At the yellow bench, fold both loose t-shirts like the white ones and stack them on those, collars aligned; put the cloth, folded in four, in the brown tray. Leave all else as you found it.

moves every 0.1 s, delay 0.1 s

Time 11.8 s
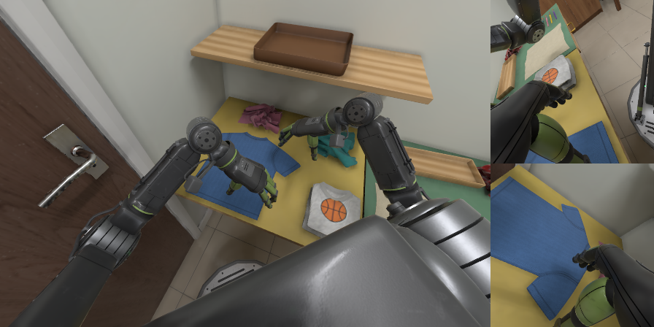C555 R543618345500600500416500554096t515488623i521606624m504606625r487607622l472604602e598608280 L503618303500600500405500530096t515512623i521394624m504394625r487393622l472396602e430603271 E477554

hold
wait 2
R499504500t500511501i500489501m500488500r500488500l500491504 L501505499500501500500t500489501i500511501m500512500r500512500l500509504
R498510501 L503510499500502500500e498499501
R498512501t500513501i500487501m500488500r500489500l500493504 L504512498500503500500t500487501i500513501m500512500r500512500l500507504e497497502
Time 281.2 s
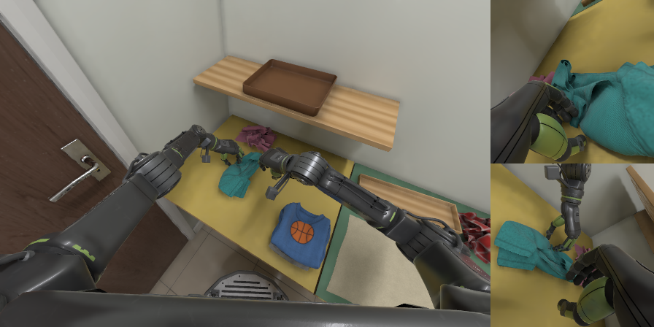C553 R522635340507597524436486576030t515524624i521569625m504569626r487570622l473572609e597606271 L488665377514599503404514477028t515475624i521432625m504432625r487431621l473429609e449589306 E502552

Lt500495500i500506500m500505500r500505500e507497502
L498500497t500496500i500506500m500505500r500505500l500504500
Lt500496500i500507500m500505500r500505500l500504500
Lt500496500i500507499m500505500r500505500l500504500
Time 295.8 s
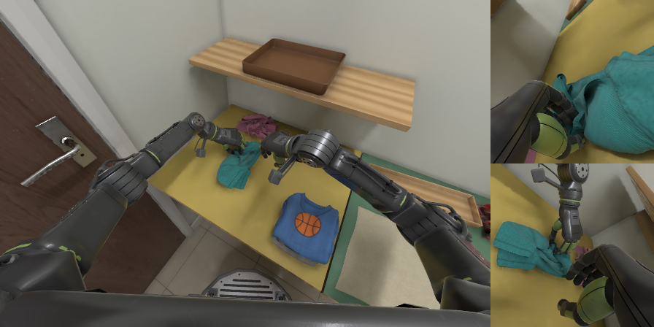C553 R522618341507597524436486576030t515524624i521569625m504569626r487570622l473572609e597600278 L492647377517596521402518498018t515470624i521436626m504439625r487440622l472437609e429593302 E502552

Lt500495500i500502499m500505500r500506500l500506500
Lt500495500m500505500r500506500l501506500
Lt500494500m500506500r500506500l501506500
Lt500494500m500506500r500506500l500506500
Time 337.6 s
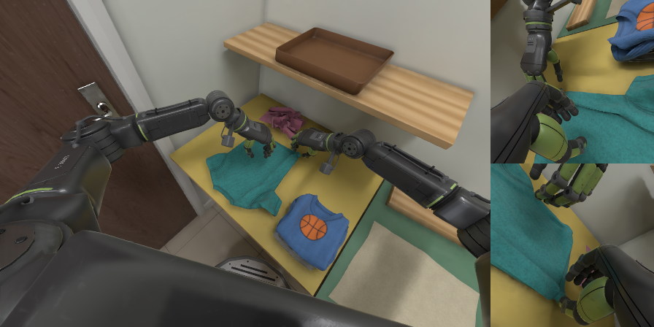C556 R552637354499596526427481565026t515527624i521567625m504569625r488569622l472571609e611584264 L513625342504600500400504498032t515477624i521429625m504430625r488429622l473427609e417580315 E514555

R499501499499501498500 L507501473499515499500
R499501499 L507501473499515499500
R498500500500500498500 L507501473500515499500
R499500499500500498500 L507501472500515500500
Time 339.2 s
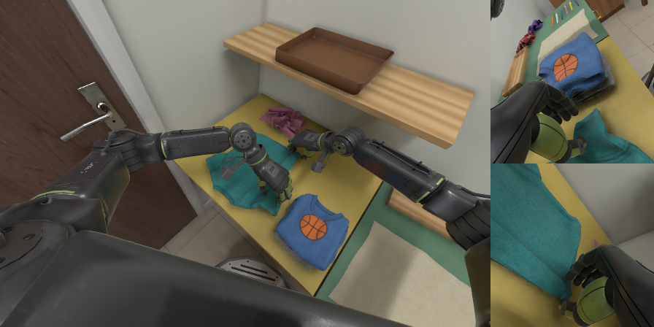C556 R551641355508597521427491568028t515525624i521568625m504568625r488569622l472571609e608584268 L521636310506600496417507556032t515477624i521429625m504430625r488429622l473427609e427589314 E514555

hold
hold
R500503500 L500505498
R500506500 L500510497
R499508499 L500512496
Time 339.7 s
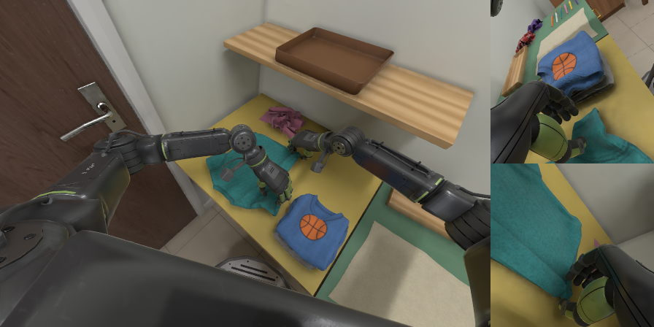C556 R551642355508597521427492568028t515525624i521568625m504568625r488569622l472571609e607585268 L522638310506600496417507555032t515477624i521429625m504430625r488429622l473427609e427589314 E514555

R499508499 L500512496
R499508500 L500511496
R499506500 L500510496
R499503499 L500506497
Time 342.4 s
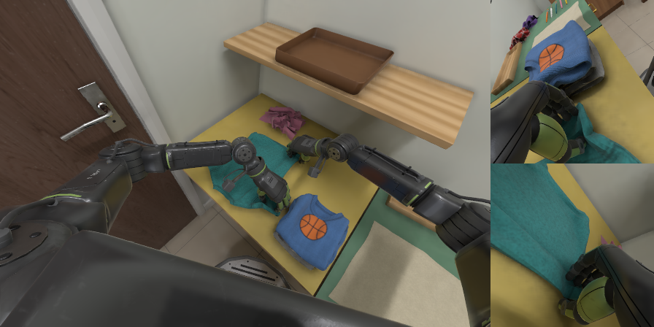C556 R551648355508597521427491568028t515525625i521568626m504568625r488569622l472571609e606588268 L522647308506600496417507555032t515477624i521429625m504430625r488429622l473427609e427594312 E514555

hold
Rt500500499i501500499 L500500500
L500501500
Lt500500501
hold
Lt499500501
Lt499500500
Rt500503500i499496500m500496500r500494500l500495500 Lt499494500i500505500m500504500r500505500l500505500
R499500500 L499501499
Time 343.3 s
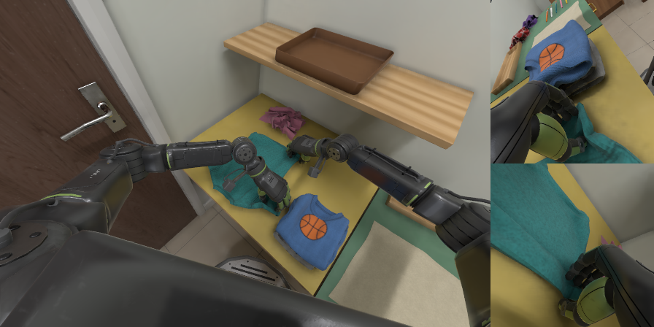C556 R551648355508597521427491568028t515525624i522568625m504568625r488569622l472571609e606588268 L522647308506600496417507555032t516477625i521429625m504430625r488429622l473427609e428594312 E514555

Rm500496500r500494500l500495500 Lt500494500i500505500m500504500r500505500l500505500
R500500500500500499500t500503500i500495500m500496500r500494500l500495500 L498501499t500494499i500505500m500504500r500505500l500505500
Rm500496500r500494500l500495500 L498501500t500494499i500505500m500504500r500505500l500505500
R500500500i500495500m500496500r500494500l500495500 Lt500495500i500505500m500504500r500505500l500505500
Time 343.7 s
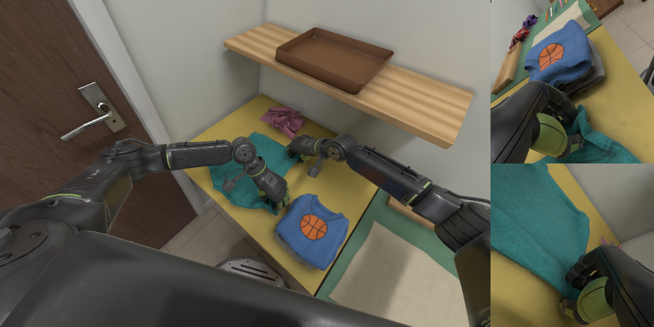C556 R551648355508597521427491568021t515528624i521565625m504563625r488562622l472565609e605588268 L522647308506600496417507555021t515470625i521435625m504434625r488435622l473433609e427593312 E514555

Rt500503501i500495500m500496501r500494500l500495500 L499500500i500506500m500505500r500505500l500505500
Ri500494500m500496501r500494500l500495500 Lt500497500i500506500m500505500r500505500l500505500
R500500499t500504500i500494500m500495500r500494499l501495500 L499500500t500495500i500506500m500505500r500505500l500505500
R500501500t500506500i500493500m500494500r500494499l501494500 L499500500t500495500i500506500m500505500r500505500l500505500
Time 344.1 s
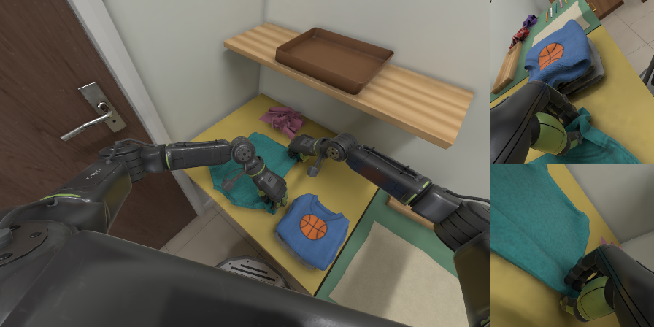C556 R551648356508597521427492568013t515531625i521561626m504559626r488555622l472558609e605588268 L521647309506600496417507555010t515466625i521442626m504440625r488441622l472440609e427593312 E514555

R499501500i500493499m500494499r500494500l500495500 L498499500t500495500i500506500m500505500r500505500l500505500
Rt500505500i500492499m500494499l500495500 Lt500494500i500507499m500505500r500505500l500505500
Rt500506500i500493499m500494500l500496500 Lt500493500i500508498m500505500r500505500l500505500
Rt500506500i500494499m500495500 Lt500492499m500506500r500505500l500505500
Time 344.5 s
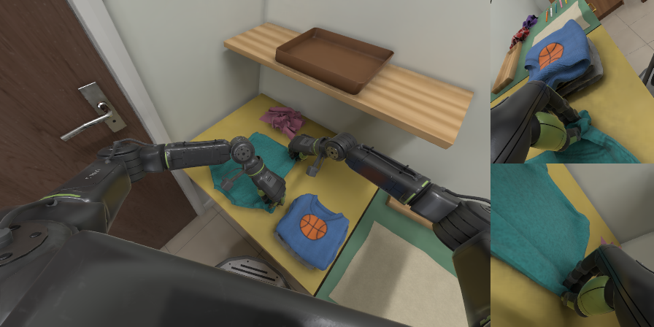C556 R550648356508597521427492568001t515537625i521554626m504552625r487548622l472552609e605588269 L521647309506600496417507555002t515462625i521446627m504445626r488447622l472446609e427593312 E514555

R500501499t500507500 L499500500t500496498i500504498m500506499r500504500
Rt500508499i500497499 Lt500495498
Rt500511496i500493497m500496498 Lt501487496i499507497m500504497
R500501499t501517493i499489496m501494497 Lt502479494i499509497m500504497
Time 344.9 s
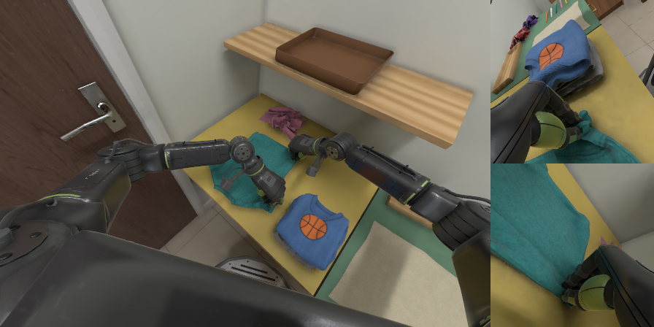C556 R550648356509597521427492568000t515538626i521552626m504549626r488547622l472549609e605588269 L521647309506600496417508555000t514464626i522450626m504448627r487452622l472450609e427593312 E514555

Rt502523491i499486495m501493497 Lt502474491i498511495m500505496
Rt502523491m501494497
Li498513495m501506497
hold
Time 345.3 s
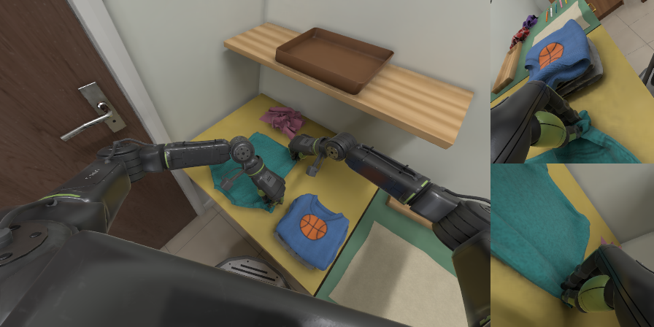C556 R550648356509597521427492568000t515539625i523549625m504548626r488547622l472549609e605588269 L521647309506600496417507555000t514461626i521447626m503448625r487453622l472451609e427593311 E514555

hold
Ri496490496
hold
R500500499 L499498499
R499496500500500499500i499488495 L498494501500501500500
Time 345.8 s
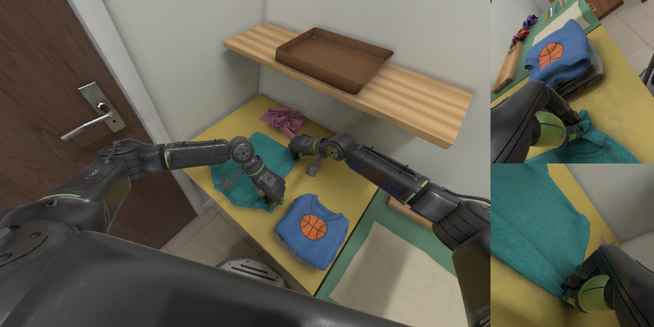C556 R550648356509597521427492568000t514539625i521550625m504548626r488547622l472549609e605588269 L521647309506600496417507555000t515461626i522448626m504448626r487453622l472451609e427593312 E514555

R498493501501500498500 L497490503500502500500
R497491502501500498500 L496488503500503500500
R498490501501501498500 L496488503
R498490501501501498500i498488495 L496487503500502500500
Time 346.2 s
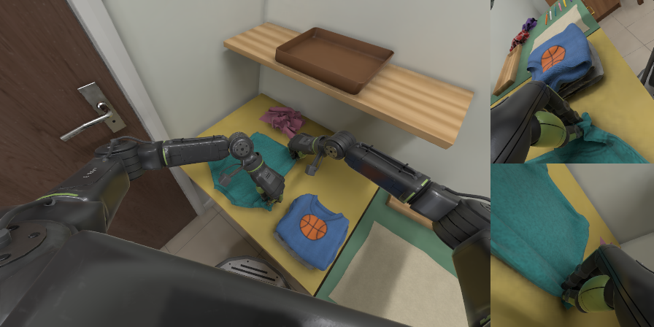C556 R550646356511597521427493568000t514539625i522550626m504548626r488547622l472549609e604587269 L519643310506600496419507558000t515461626i522448626m504448626r487453622l472451609e426592312 E514555

R498491501501500498500 L496488503500503500500
R497491500500500498500 L496488503500503500500e499492504
R498493500 L496490503e499492504
R499496500
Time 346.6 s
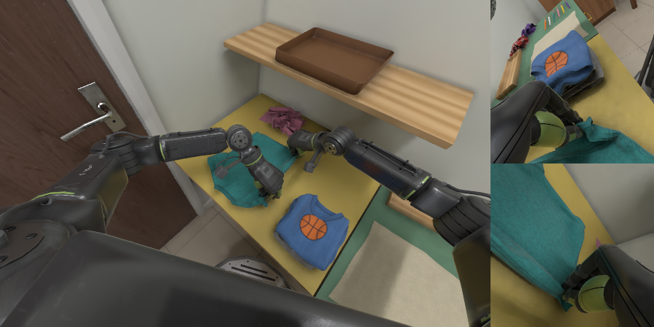C556 R549643357514597522427495568000t514539625i521550626m504548626r488547622l472549609e604586270 L518638312506600496421507561000t515461626i522448626m504448626r487453622l472451609e425589314 E514555

hold
L500499499
hold
R499498499501500499500
R498497501 L497495503501501501500
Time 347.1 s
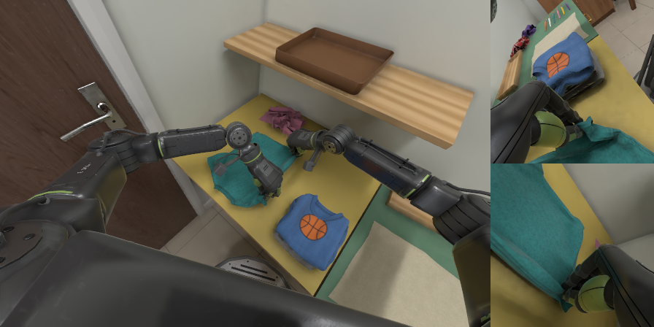C556 R549642357514597522427495568000t514539625i521550626m504548626r488547622l472549609e604585271 L517637312506600495421507561000t515461626i522448626m504448626r488453622l472451609e425588314 E514555

R496496502500501498500 L492491507501503501500
R495495503500501497500 L490489509501503501500
R494494503500500496500 L490489508501503501500
R495494503500500496500 L490489508501503501500
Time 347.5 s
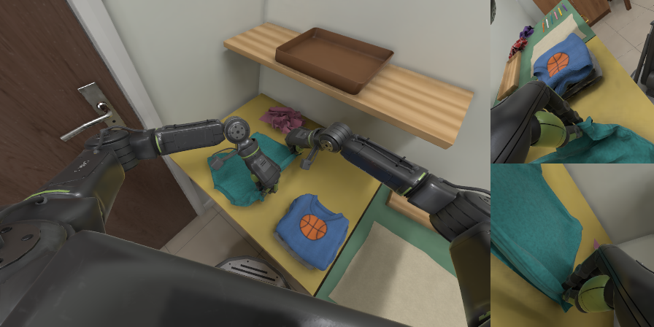C556 R548641358517596522428497569000t514539625i521550626m504548626r488547622l472549609e603585272 L514634315505600496423506563000t515461626i522448626m504448626r488453622l472451609e424586315 E514555

R495495503500501497500 L490490509501503501500
R495497504500501497500 L490493509501503501500
R495498504500501497500 L489497509501502502500
R494499504500501497500 L489499509501501502500
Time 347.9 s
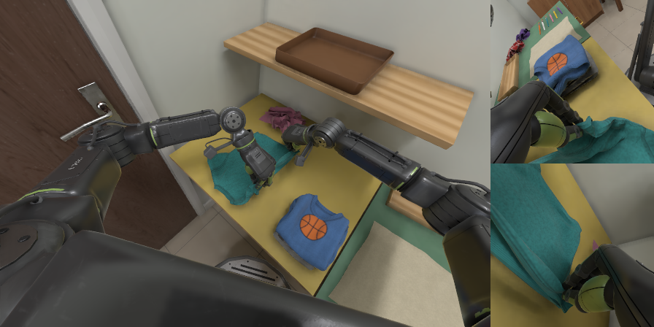C556 R546639360523595522428501569000t514539625i521550626m504548626r488547622l472549609e600584275 L510631319503600498426504567000t515461626i522448626m504448626r488453622l472451609e422583315 E514555

R494500504499501497500 L489500509501501501500
R495500504499501497500 L489500509501502501500
R494499503500501497500 L489501509501502501500
R495501503499501497500 L490503509501501501500
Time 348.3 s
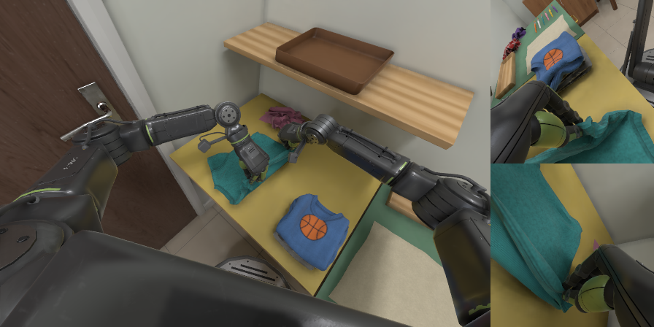C556 R543639362527594520429505570000t514539625i521550626m504548626r488547622l472549609e596584279 L505631324501600499427501569000t515461626i522448626m504448626r488453622l472451609e420582315 E514555

R495503503498501497500 L491507508
R496504504 L491510508
R495504504499501498500 L491510508
R496504503498501498500 L491509508
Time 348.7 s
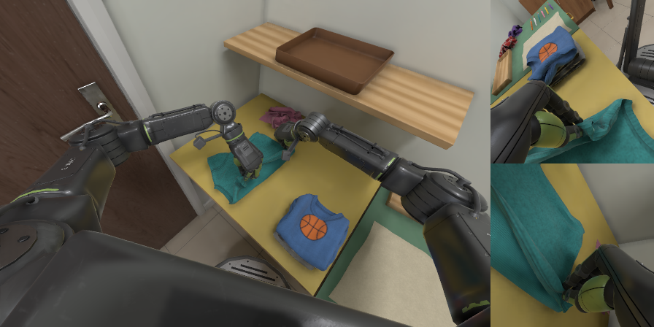C556 R541641364531593518431509571000t514539625i521550626m504548626r488547622l472549609e592583281 L501634328500600500428500569000t515461626i522448626m504448626r488453622l472451609e419582314 E514555

R496504503498501498500 L491509507
R497502502 L494506504
hold
R501499499
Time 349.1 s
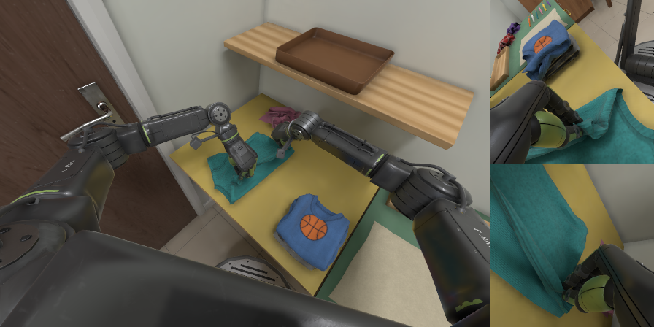C556 R540643366534593515432513572000t514539625i521550626m504548626r488547622l472549609e588583284 L497638331500600500428501569000t515461626i522448626m504448626r488453622l472451609e418583313 E514555

L500498499
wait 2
L501499499
hold
R501499499 L501498499
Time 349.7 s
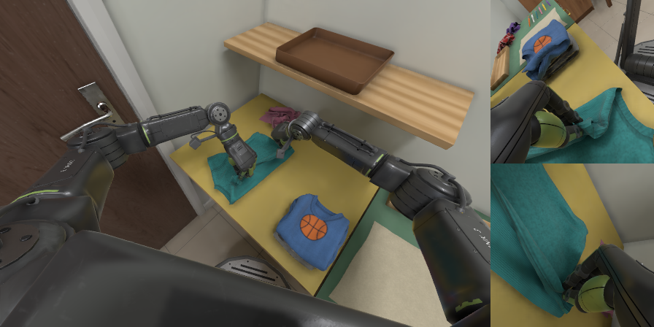C556 R540643366534593515432513572000t514539625i521550626m504548626r488547622l472549609e588584284 L497638331500600500428500569000t515461626i522448626m504448626r488453622l472451609e418583313 E514555

L501498499
hold
hold
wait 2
R499500500498500499500 L503501497
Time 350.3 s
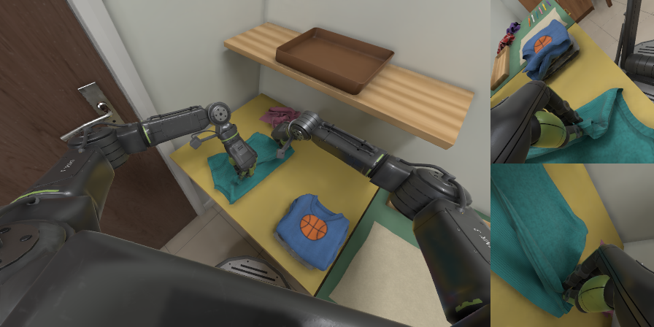C556 R540643366534593515432513572000t514539625i521550626m504548626r488547622l472549609e588584284 L497638331500600500428500569000t515461626i522448626m504448626r488453622l472451609e418583314 E514555

R497501502497501499500 L506502495
R496501503496501500500 L507502494
R497501502496501499500 L507502495
R497500502497501499500 L504504496500500499500e503500501
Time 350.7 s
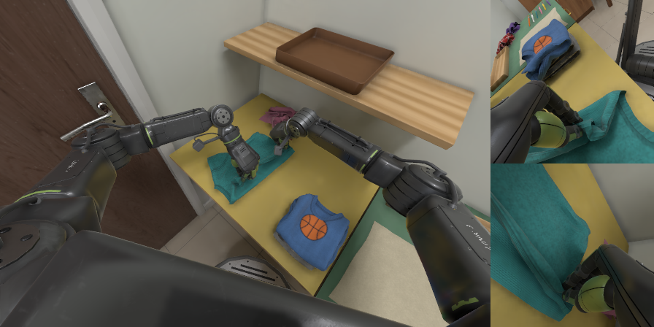C556 R539644367535593510433518572000t514539625i521550626m504548626r488547622l472549609e584583286 L500639330500600500428500569000t515461626i522448626m504448626r488453622l472451609e419584314 E514555

R499501501498501499500 L501505498499500498500
R499501501498501500500 L500505500498500498500
R499501501497501500500 L501505499498500498500
R498500501 L501505499498500498500
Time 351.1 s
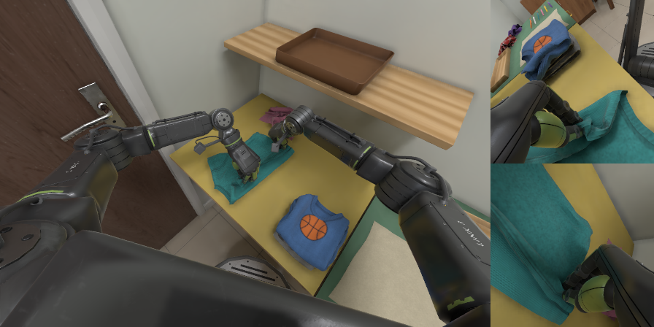C556 R538645368536593505434521572000t514540625i521550626m504548626r488547622l472549609e581582287 L500642329503600497428504569000t515461626i522448626m504448626r488453622l472451609e420585313 E514555

R498501501498500499500 L501504499498500498500
L501502499
hold
hold
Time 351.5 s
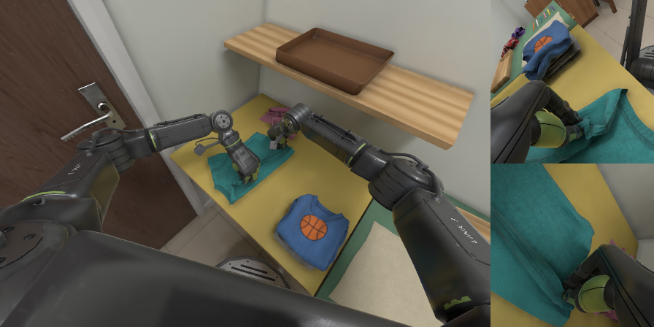C556 R537646368537593503435524572000t514540625i521550626m504548626r488547622l472549609e577582289 L501644329505600495428507569000t515461626i522448626m504448626r488453622l472451609e421587313 E514555

hold
L505492493501500501500
L510486487503500502500
L512483486504500503500
L512484486503500503500
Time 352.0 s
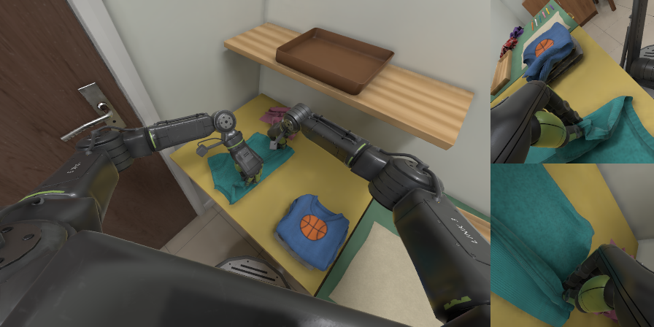C556 R537646368537593503435524572000t514540625i521550626m504548626r488547622l472549609e577582289 L503640326503600498428503569000t515461626i522448626m504448626r488453622l472451609e421586313 E514555

L513488486501500502500
L514492485
L514494484
L514494485
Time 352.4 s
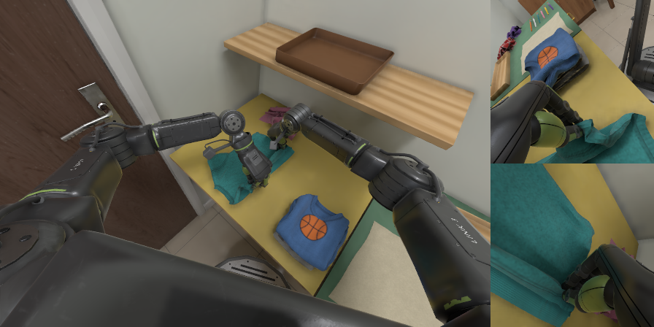C556 R537646368537593503435524572000t514540625i521550626m504548626r488547622l472549609e577582289 L509636320500600500428500569000t515461626i522448626m504448626r488453622l472451609e423584315 E514555

L513498486
L511502486
L510504487
L510504488
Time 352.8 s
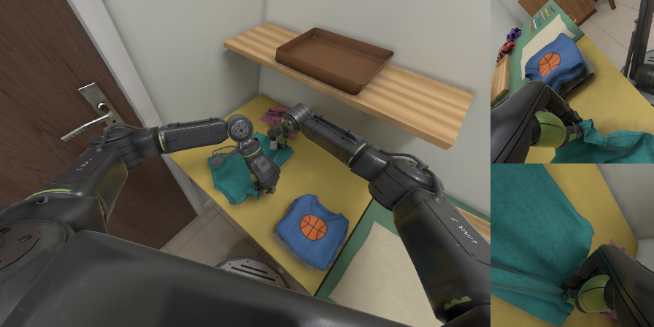C556 R537646368537593503435524572000t514540625i521550626m504548626r488547622l472549609e577582289 L514636314500600500428500569000t515461626i522448626m504448626r488453622l472451609e426586315 E514555

L507502492
hold
hold
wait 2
L500504499e500499501
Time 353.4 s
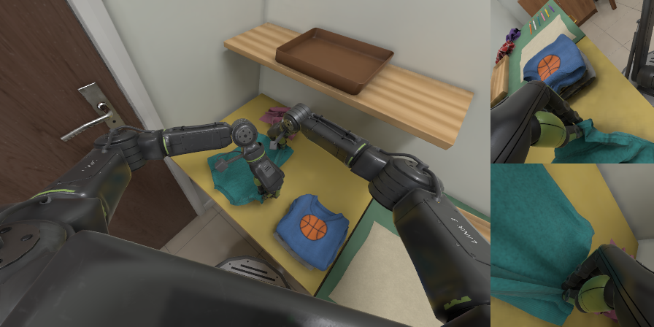C556 R537646368537593503435524572000t514540625i521550626m504548626r488547622l472549609e577582289 L516637312501600500428501569000t515461626i522448626m504448626r488453622l472451609e428587315 E514555

L499509500
L495506504
L491500508
L489497510
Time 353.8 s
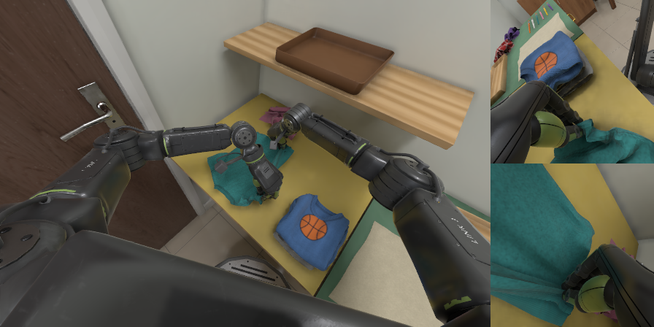C556 R537646368537593503435524572000t514540625i521550626m504548626r488547622l472549609e577582289 L515639313500600500428501569000t515461626i522448626m504448626r488453622l472451609e427587315 E514555

L489497510
L490498508
L492499508
L493500507
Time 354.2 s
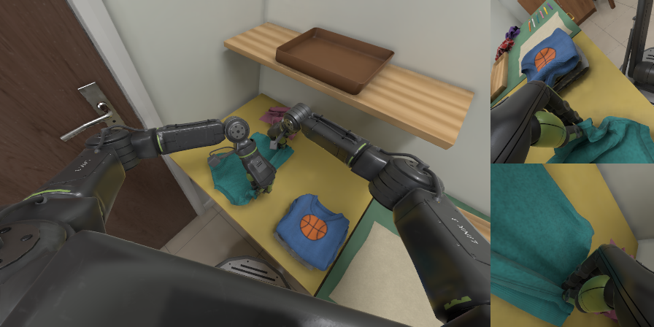C556 R537646368537593503435524572000t514540625i521550626m504548626r488547622l472549609e577582289 L510639317501600500428501569000t515461626i522448626m504448626r488453622l472451609e424586315 E514555

L493500507
L493500507
L492500508
L492502508
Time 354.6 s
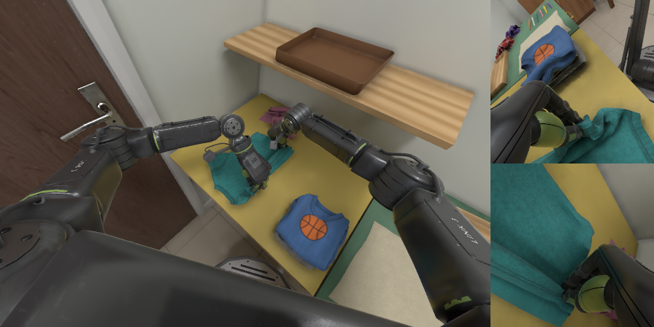C556 R537646368537593503435524572000t514540625i521550626m504548626r488547622l472549609e577582289 L507639321501600500428501569000t515461626i522448626m504448626r488453622l472451609e422585314 E514555

L492504508
L492504508
L493504508
L496502504
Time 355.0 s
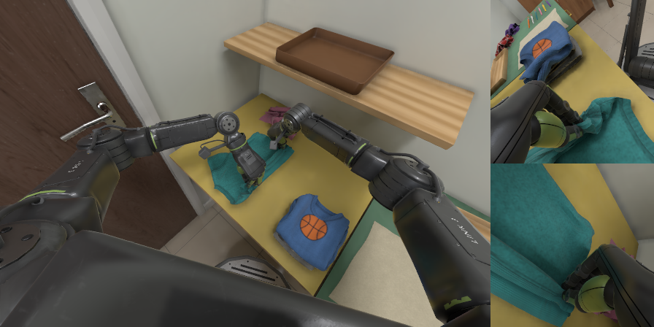C556 R537646368537593503435524572000t514540625i521550626m504548626r488547622l472549609e577582289 L503641325501600500428501569000t515461626i522448626m504448626r488453622l472451609e421585314 E514555

hold
hold
hold
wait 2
R500499499 L498500501499500499500
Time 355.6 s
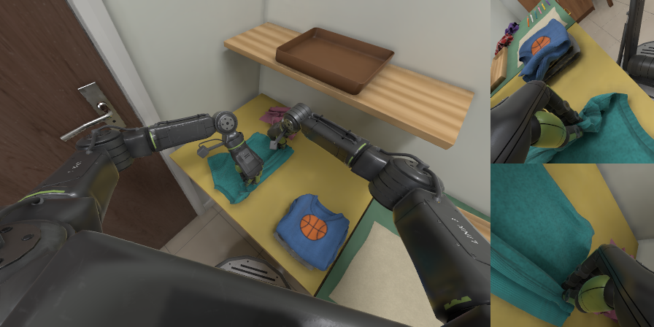C556 R537646368537593503435524572000t514540625i521550626m504548626r488547622l472549609e577582289 L502641327501600500428501569000t515461626i522448626m504448626r488453622l472451609e421585313 E514555

L495501504498500498500
L494502505497500497500
R499499500 L494502504497500496500
L495502504497500497500
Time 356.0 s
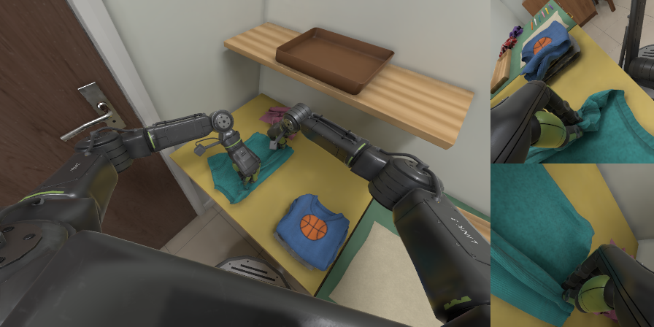C556 R537646369537593503435524572000t514540625i521550626m504548626r488547622l472549609e577582289 L500642328504600496428506569000t515461626i522448626m504448626r488453622l472451609e420586313 E514555

R500499500 L495501504498500497500
L498500502499500498500
hold
hold
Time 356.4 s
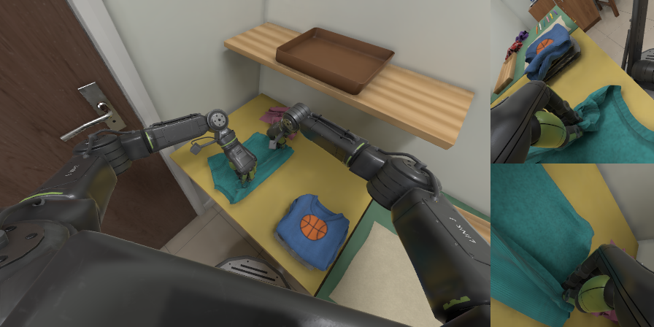C556 R537646369537593503435524572000t514540625i521550626m504548626r488547622l472549609e577582289 L499643330508599493428511569000t515461626i522448626m504448626r488453622l472451609e419587312 E514555

hold
R500499499t503518493i499490496m501496497r500502500l500502500 L499499499500500500500t502480493i498511496m500504498r500498500l500498500
R499499500t502505497i500504500m500506499r500507500l499507501 L498499500t501494497i499499499m500495499r499489501l499493501
R498498501t501490499i500513500m500515500r499517500l499519501 L498499501499500500500t500510498i499487500m500486500r499480500l499482501
R498498501t501484500i499517500m500519500r500519501l500518500 L498499502t500516499i500481500m500488500r500480500l499480500
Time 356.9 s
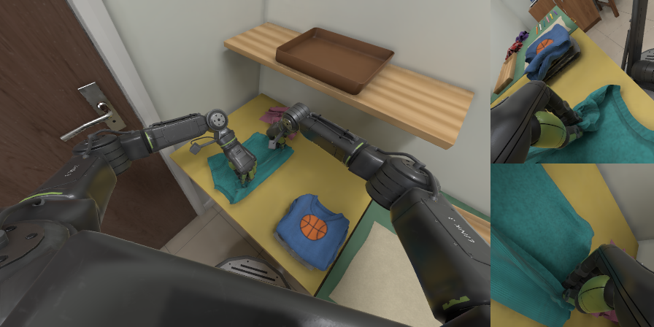C556 R537646369537593503435524572000t515541624i522553626m504552625r488551622l472553610e576582289 L498643330508599493428511569000t514461625i521447626m504446625r487447622l471446610e419587312 E514555

R498498500t500482501i499516500m500515500r500513500l501512499 L499499501500500499500t501518499i500482498m500487500l501485499
R498498500t500490500i500509499r500509500l501506499 L499498501500500499500t500510500i500490498m500492500r501494499l502493499
R499498501t500497500r500504499l501504499 L499498501t500503500i500497499m500495500l501497500
R499498501 L499499501r500499500
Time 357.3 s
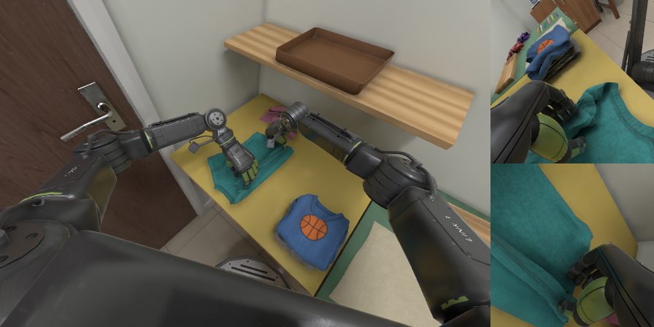C556 R535646370537593503435524572031t515524624i521570625m504569625r487568622l472569609e575582290 L497643331509599492429512569033t515478624i521429625m504430625r487430622l472429609e419587311 E514555

R499499501i500499500 L498499501499500499500t500499500l500499500
R499499500 L498499501i500501500
R499498500 L498499501
R499498500 L499498500
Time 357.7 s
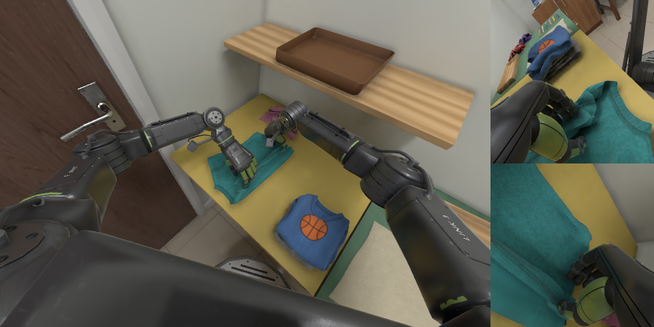C556 R535646371537593503435524572030t515524624i521569625m504569625r487570621l473572609e573581290 L496643332510599491429514569032t515477624i521429625m504430625r487429622l472427609e419587311 E514555

R499498500 L499498500500500500500
hold
hold
hold
R499496499 L499495500
